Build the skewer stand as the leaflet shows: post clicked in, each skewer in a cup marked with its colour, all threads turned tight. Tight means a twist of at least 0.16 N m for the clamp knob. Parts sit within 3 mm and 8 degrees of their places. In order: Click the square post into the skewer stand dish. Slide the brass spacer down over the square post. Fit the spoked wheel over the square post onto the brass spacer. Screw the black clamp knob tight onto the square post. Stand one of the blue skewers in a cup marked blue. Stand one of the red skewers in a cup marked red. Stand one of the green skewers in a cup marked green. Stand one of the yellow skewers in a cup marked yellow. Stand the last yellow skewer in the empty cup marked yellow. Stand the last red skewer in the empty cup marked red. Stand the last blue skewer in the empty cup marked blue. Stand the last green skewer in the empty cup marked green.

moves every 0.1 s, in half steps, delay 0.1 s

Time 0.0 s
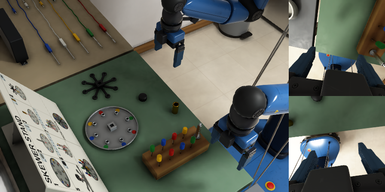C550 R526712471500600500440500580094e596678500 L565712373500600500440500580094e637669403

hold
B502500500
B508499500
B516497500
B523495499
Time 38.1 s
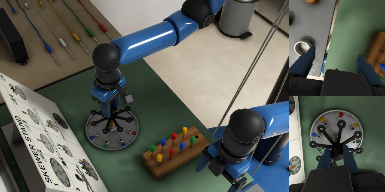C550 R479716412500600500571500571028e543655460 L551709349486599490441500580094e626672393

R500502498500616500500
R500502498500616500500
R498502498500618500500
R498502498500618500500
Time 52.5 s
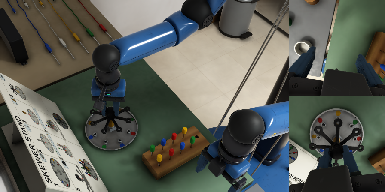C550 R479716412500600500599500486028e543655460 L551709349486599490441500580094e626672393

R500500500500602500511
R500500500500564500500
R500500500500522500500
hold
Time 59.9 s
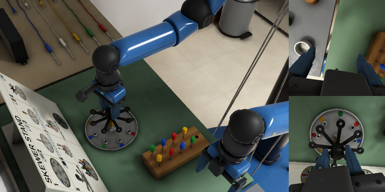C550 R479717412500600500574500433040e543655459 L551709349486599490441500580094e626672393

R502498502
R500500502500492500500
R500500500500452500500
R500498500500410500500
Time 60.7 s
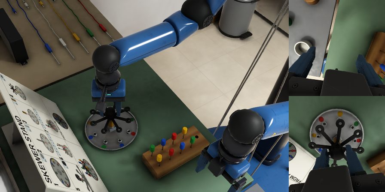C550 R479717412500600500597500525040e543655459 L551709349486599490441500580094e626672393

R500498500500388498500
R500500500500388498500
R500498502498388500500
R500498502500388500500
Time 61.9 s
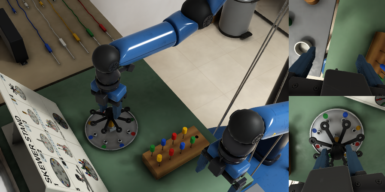C550 R479717412500600500409500542040e543655460 L551709349486599490441500580094e626672393

R500498500500388500500
R500500500500396500460
R500500500500436500500
hold
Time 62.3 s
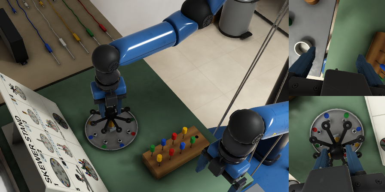C550 R479717412500600500407500464040e543655459 L551709349486599490441500580094e626672393

hold
R502498502500500500500
hold
hold
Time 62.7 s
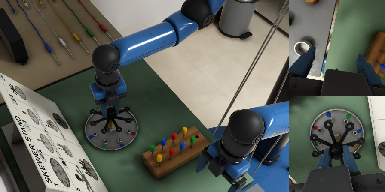C550 R479717412500600500407500463028e543655460 L551709349487599490441500580094e626672393

hold
R500500500500538500500
R500502500500576500500
R500504500500590500500
R500506500500590500500
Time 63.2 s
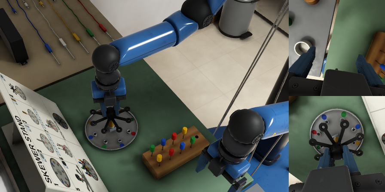C550 R479717412500600500400500490028e543655460 L551709349486599490441500580094e626672393

R500508500500590500500
R500510500500590500500
R500510500500592500500
R500512500500590500500
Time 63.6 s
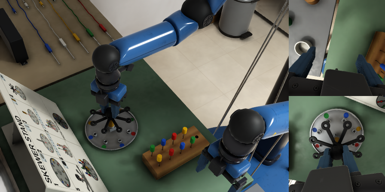C550 R479717412500600500417500555028e543655459 L551709349486599490441500580094e626672393

R500512500500586500500
R500512500500584500500
R500512500500584500500
R500512500500578500500
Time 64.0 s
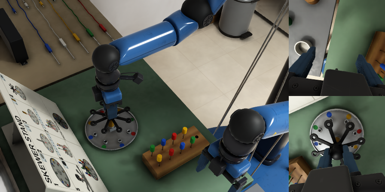C550 R479717412500600500476500597028e543655459 L551709349486599490441500580094e626672393

R500512500500550500500
R502512502
hold
hold
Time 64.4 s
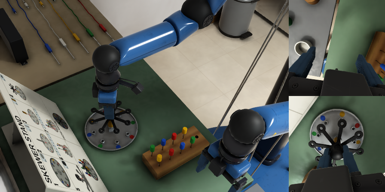C550 R479717411500600500504500600028e543655459 L551709349486599490441500580094e626672393

R502508502
R502504502500502498512
hold
hold
hold
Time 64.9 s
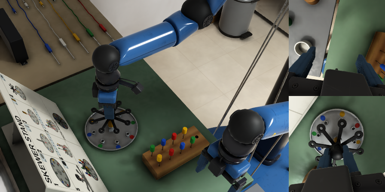C550 R479717412500600500505500600034e543655460 L551709349486599490441500580094e626672393

hold
hold
hold
hold
R500486500500498502500
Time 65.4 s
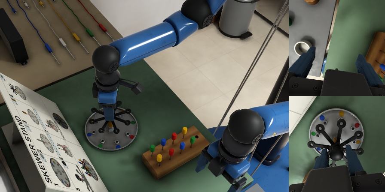C550 R479717412500600500505500600040e543655460 L551709349486599490441500580094e626672393

R504476500500496504488
R517476490501490508500
R534480479501484512500
R553486465500478516500
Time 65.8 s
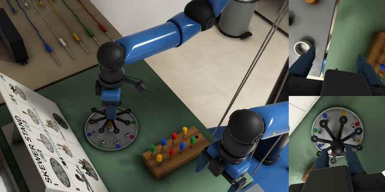C550 R481713410496600500500500600040e545657460 L551709349487599490441500580094e626672393

R570494455500476518500
R579498448498474520500
R581500446496472520500
R581500446496472520500
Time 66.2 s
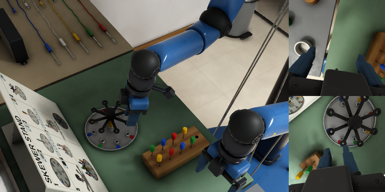C550 R497712400482598496481500598028e559665461 L551709349487599490441500580094e626672393

R577498448496472519500
R572498453494476517500
R560500458493480513500
R541502470495484511500
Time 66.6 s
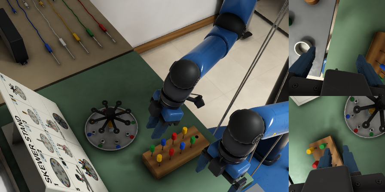C550 R515711388469594487460500592028e573671464 L551709349487599490441500580094e626672393

R524502484497488508500
R511502493
hold
hold
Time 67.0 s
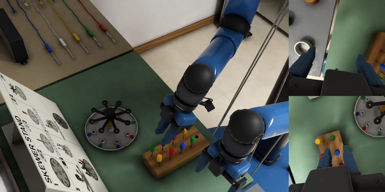C550 R518712386466593484456500590028e575672465 L551709349486599490441500580094e626672393

hold
hold
R500516500
R500532500
R500534500
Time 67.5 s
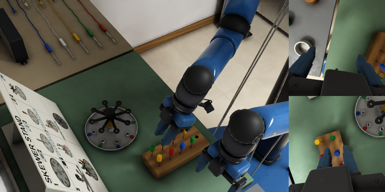C550 R518715386466593484456500590028e575672465 L551709349486599490441500580094e626672393

R500526500
R502514500
R502504500
hold
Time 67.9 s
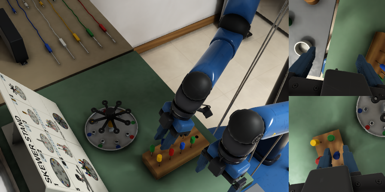C550 R518719386466593484456500590028e576672465 L551709349487599490441500580094e626672393

R500500502498500500472
hold
hold
hold
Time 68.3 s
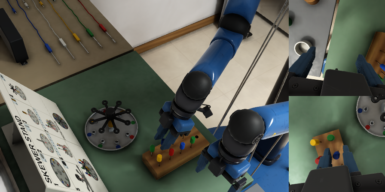C550 R518719386466593483456501590028e576672466 L551709349486599490441500580094e626672393

hold
hold
hold
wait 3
R500480500
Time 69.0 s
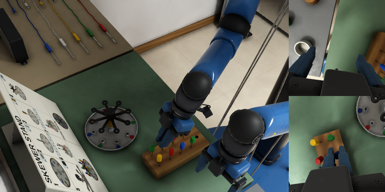C550 R518719386466593483456501590012e576672466 L551709349486599490441500580094e626672393

R500460500
R500450500
R496450500
R478462502
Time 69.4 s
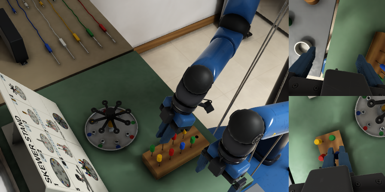C550 R518711386466593483456501590012e575672465 L551709349486599490441500580094e626672393

R458478502502498500500
R446486503
R438484506
R421480512
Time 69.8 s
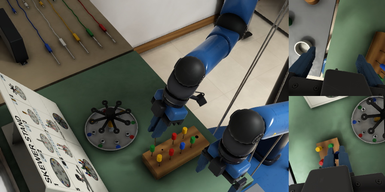C550 R510706386467593483455500589012e571670462 L551709349486599490441500580094e626672393

R405474517498498500500
R400472524
R401474532500498500500
R406474543500498502500
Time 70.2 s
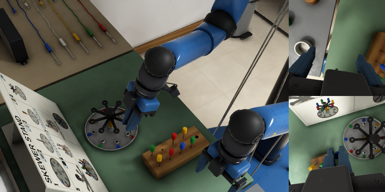C550 R491701390467593482454501589012e561665459 L551709349486599490441500580094e626672393

R411474553500498502500
R417484558
R429496553500498500500
R453512537
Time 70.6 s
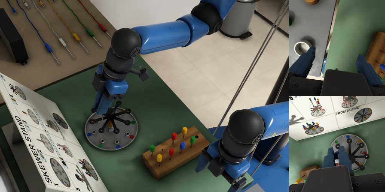C550 R469697402467593482452500588012e548659462 L551709349486599490441500580094e626672393

R480524518500498502500
R493518507
hold
hold
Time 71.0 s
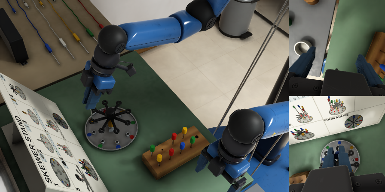C550 R464700405467592481451500587012e547659463 L551709349487599490441500580094e626672393

hold
R500510500
R498520498
R498528498
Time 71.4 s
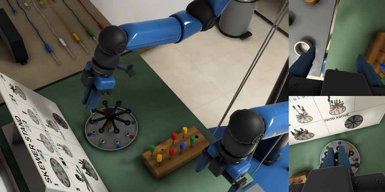C550 R464702405467592481451500587012e547659463 L551709349486599490441500580094e626672393

R498534500
R500544502
R500552504
R500548502
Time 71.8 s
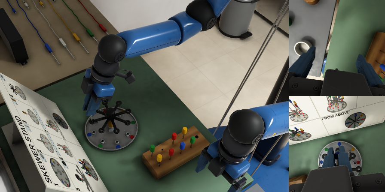C550 R463709405467592481451500587012e547660463 L551709349486599490441500580094e626672393

R500538502
R500526500
R502518500
R502508500
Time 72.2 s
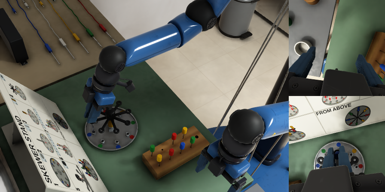C550 R463718406467592481451500587012e547660464 L551709349486599490441500580094e626672393

hold
hold
R500500500500500500513
hold
hold
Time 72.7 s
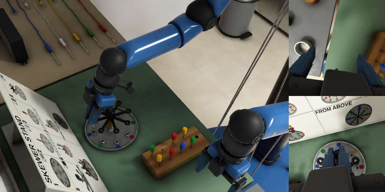C550 R463719406467592481451500587012e547660464 L551709349486599490441500580094e626672393

hold
hold
hold
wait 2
R500482500
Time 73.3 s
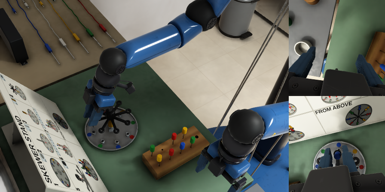C550 R463719405467592481451500587025e547660464 L551709349486599490441500580094e626672393

R502466500500500500503
R512458499
R530458495
R559470486
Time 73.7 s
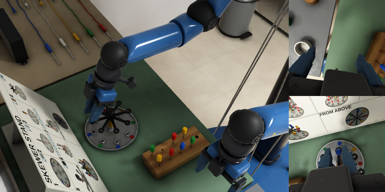C550 R465712405467592481451500587025e548661464 L551709349487599490441500580094e626672393

R586486479
R602496476500502498500
R606502475
R606506475
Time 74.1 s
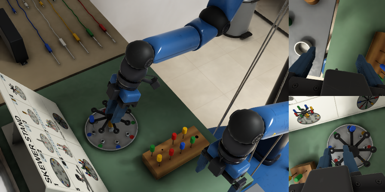C550 R487709400467593481452500588028e562669467 L551709349487599490441500580094e626672393

R606506473
R604506474
R604506476
R600504476
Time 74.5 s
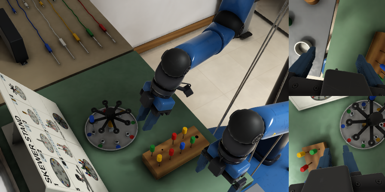C550 R510710395467593482452500588028e574673470 L551709349487599490441500580094e626672393

R590504479
R569506485
R543506490
R520504494
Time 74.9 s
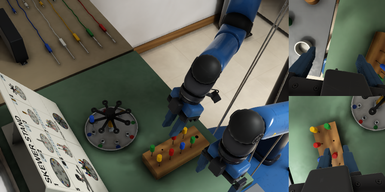C550 R525711392467592482452500588028e579675472 L551709349486599490441500580094e626672393

R506500497
R500500500
hold
hold
R500498500500502500500
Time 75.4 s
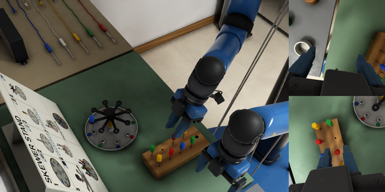C550 R526711391467593482452500588028e580675472 L551709349486599490441500580094e626672393

R500508500
R500524500
R500534500
R500532500
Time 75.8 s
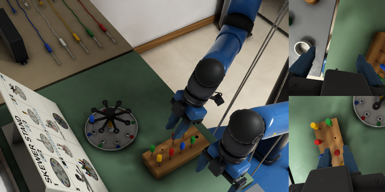C550 R526714391467593482453500588028e580675472 L551709349486599490441500580094e626672393

R500522502
R502510502
hold
hold
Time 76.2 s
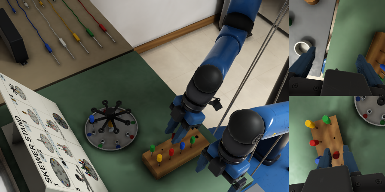C550 R526719391467593482453500588028e581675473 L551709349486599490441500580094e626672393

R500500500500500500471
hold
hold
hold
hold
